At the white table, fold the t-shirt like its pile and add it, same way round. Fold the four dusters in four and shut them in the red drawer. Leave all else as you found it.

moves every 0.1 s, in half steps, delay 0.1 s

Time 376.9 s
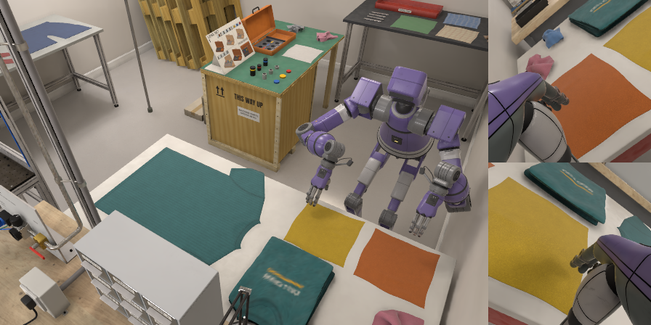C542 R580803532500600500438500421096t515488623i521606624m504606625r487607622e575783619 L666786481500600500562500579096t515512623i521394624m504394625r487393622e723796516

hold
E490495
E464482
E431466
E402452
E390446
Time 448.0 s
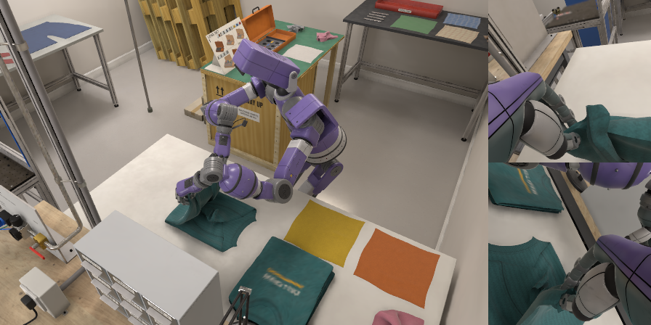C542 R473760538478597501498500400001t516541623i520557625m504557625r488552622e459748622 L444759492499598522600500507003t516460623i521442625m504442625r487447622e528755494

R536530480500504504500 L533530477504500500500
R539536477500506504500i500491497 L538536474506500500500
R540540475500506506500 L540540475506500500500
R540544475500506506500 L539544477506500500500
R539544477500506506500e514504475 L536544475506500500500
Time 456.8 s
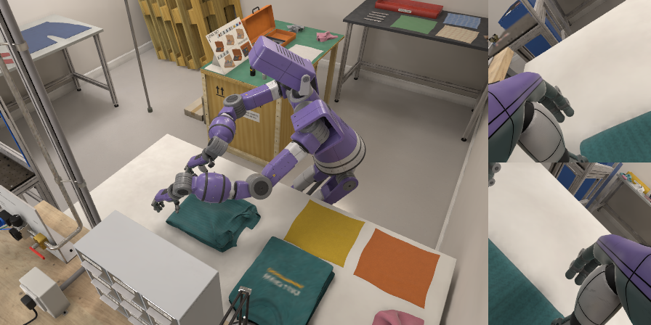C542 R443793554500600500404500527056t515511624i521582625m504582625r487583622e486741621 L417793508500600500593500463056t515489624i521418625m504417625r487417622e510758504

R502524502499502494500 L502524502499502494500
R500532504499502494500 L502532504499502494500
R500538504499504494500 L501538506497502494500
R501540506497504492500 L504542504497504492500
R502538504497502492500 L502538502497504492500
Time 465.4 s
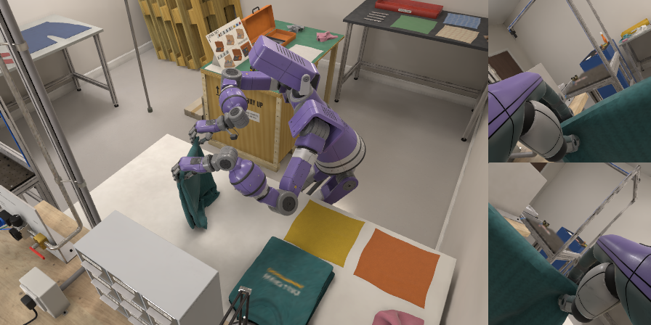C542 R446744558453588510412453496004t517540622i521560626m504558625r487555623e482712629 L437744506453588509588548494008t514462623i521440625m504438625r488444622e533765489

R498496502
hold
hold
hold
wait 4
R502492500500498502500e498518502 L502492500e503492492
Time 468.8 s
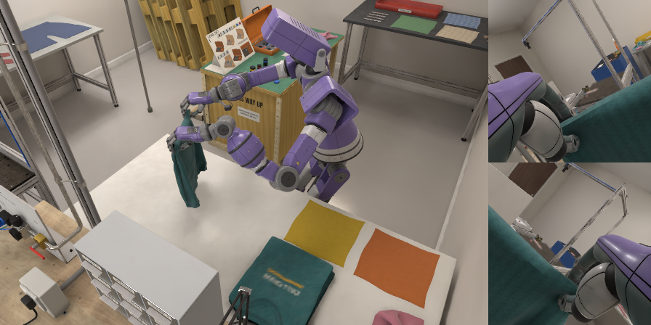C542 R437720575448585506415449488004t517541622i521560626m504558625r487555623e493722645 L433720523448585505585552502008t514462623i521440625m504438625r488444622e530739497

R473496556502492504500 L485496555500494504500
R473496556502492504500 L485496555500494504500
R471496556500494504500 L485494555499492506500
R471498558500494504500 L485496557499492506500
R471496556500492504500 L485496555500492504500
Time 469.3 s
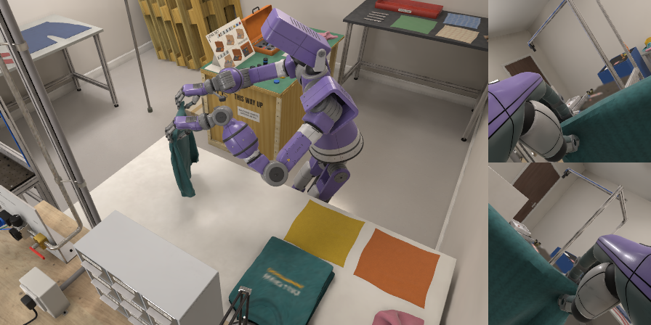C542 R430719589445584503417447483004t518541622i521560626m504558625r487555623e496724657 L429719536445584502583555507008t514462623i521440625m504438625r488444622e524741506

R471496556500492504500 L485498555500492504500
R473496556500494504500e517494554 L485496555500494504500
R475496552500494504500 L485496551500494504500
R476496548500494504500 L488498545500494504500
R481500538500496502500 L491500535500494504500
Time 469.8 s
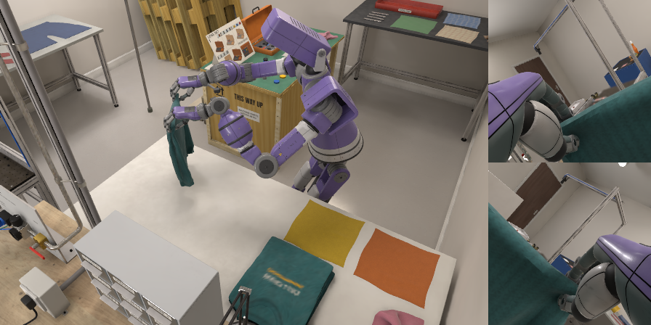C542 R422718603442582499421444477004t518541622i521560626m504558625r487555623e500723671 L425718551442581498581558512008t513462623i521440625m504438625r488444622e517741518

R488498525500496502500 L494498526
R493498513 L497498514
hold
hold
hold
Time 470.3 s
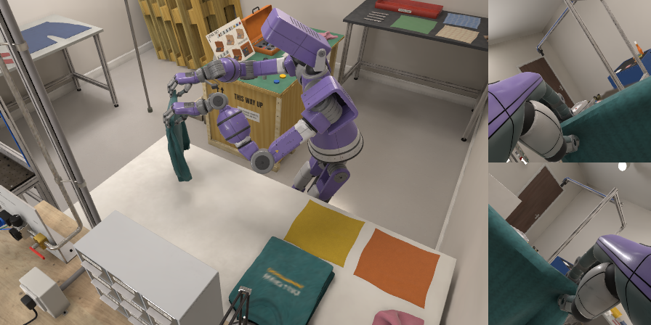C542 R419718610441581498422443475004t518541622i521560626m504558625r487555623e502723676 L423718557441581496579559514008t513462623i521440625m504438625r488444622e515741523

E500498
E500485
E500464
E500448
E500450
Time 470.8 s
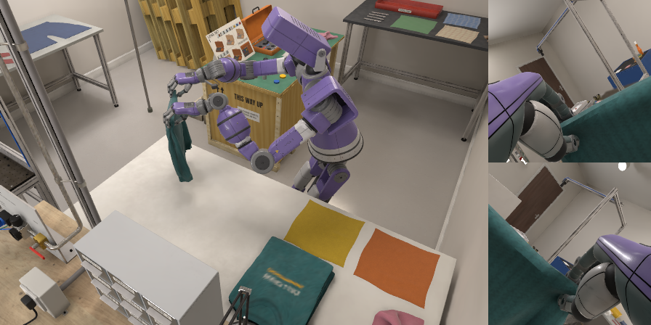C542 R419718609441581498422443475004t518541622i521560626m504558625r487555623e502723676 L423718557441581496579559514008t513462623i521440625m504438625r488444622e515742523

hold
hold
hold
hold
hold
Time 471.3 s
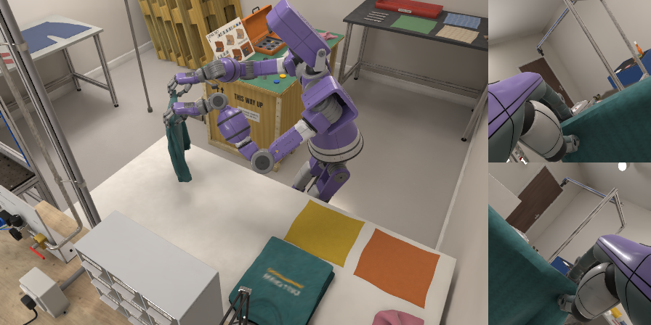C542 R419718609441581498422443475004t518541622i521560626m504558625r487555623e502723676 L423718557441581496579559514008t513462623i521440625m504438625r488444622e515742523

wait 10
R502494500 L500494500
R504474498500500502500e508514477 L502476500500500502500e504496528
R504454500500500504500e518520453 L504454498500500504500e515488556
R502450502e529510444 L504448498e523474562
R500474500e531508445 L500472500e525476558
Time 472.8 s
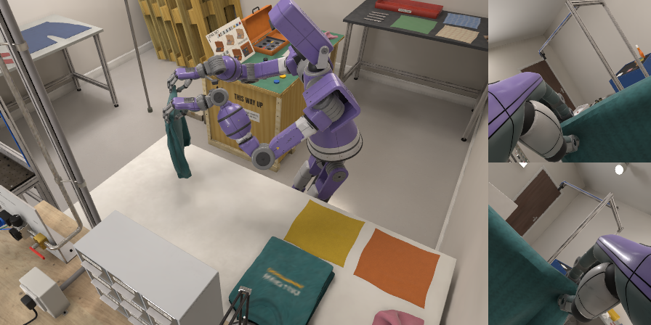C542 R420709609440580497423441475004t518541622i521560626m504558625r487555623e505725668 L424709556439579496578561514008t513462623i521440625m504438625r488444622e517738532

R496504500500500498500e525522448 L496502500500498496500e521494552
R494520499500502496500e513528465 L494520499e511508535
R496514500e501516484 L496514500e503510516
Re498502496
hold
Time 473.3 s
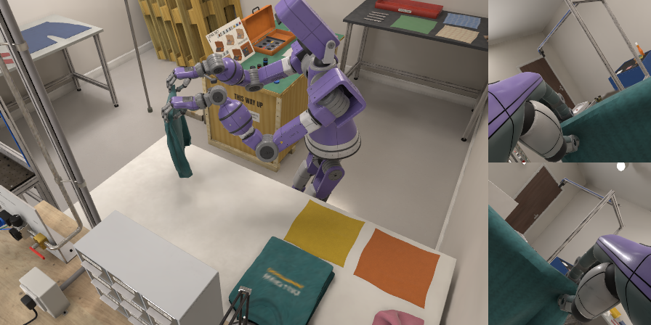C542 R419711609442581498422443476004t518541622i521560626m504558625r487555623e509729661 L423711556441581496580559514008t513462623i521440625m504438625r488444622e520738539

hold
B500500501
B500502506
B498506515
B496511525
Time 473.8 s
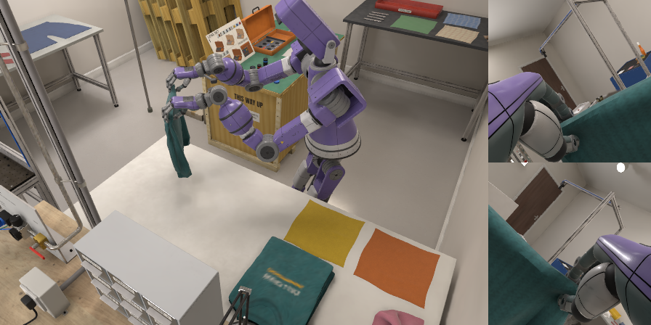C542 R419710606441581496422443474004t518541622i521560626m504558625r487555623e508729658 L424710553441581495579559516008t513462623i521440625m504438625r488444622e522738537

B495515535
B494519546
B492522554
Li500512496 B491525562
Lr500501500 B490527568
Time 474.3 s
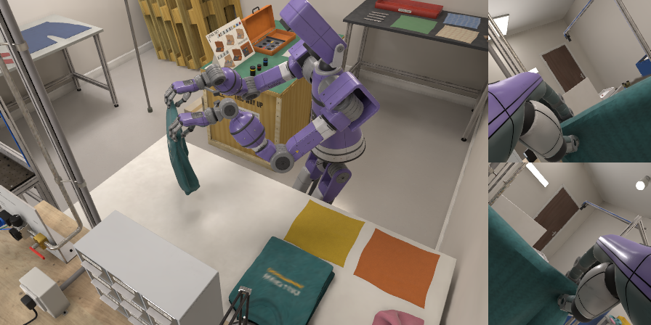C542 R423710572443581488427443463004t518541622i521560626m504558625r487555623e503729641 L436710520442581486576559528008t513462623i521440625m504438625r488444622e533738523

B489529573
R502498501 B488531578
B487532580
B487533580
B487533580
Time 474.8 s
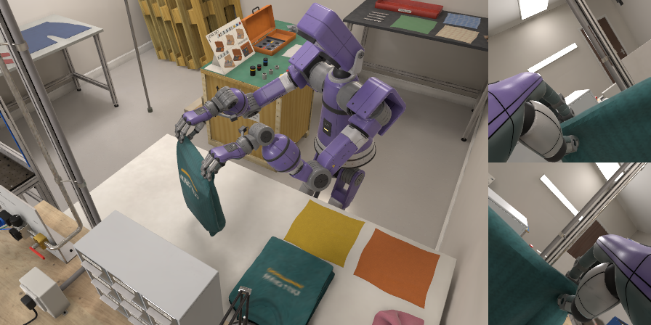C542 R448710507449581471442443442003t518541622i521560626m504558625r487555623e503729595 L477710463449580469563559550008t513462623i522441625m504438625r487444622e571738493

B488531577
B489529574
B490527569
B491525563
B492522555
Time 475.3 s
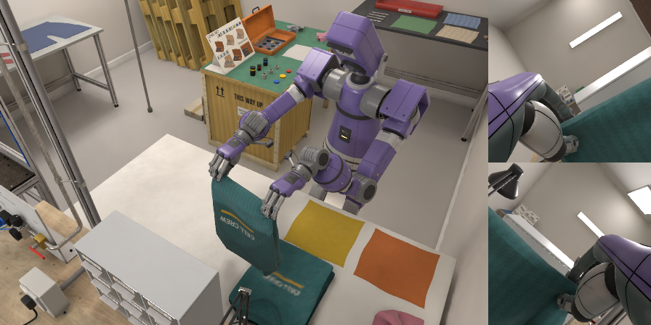C542 R481710464458581459458443429003t519540622i521560626m504558625r487554623e511729566 L519710428459580457549559564007t512462623i522441625m504438625r487444622e600738482

B493519546
B495515536
B496511527
B498507517
hold
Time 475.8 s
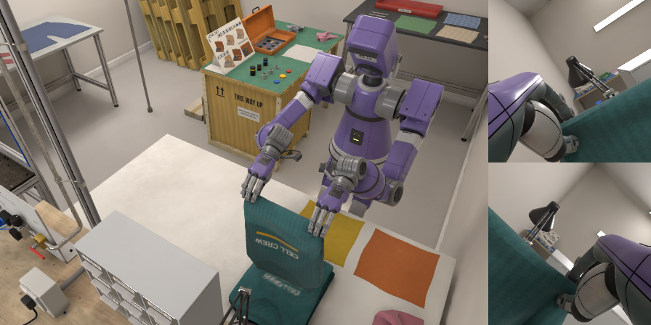C542 R506710443464581453469443424003t519540622i521560626m504558625r487554623e522729545 L549710413465580452539559571007t512462623i522441625m504438625r487444622e624738477

hold
hold
hold
hold
hold
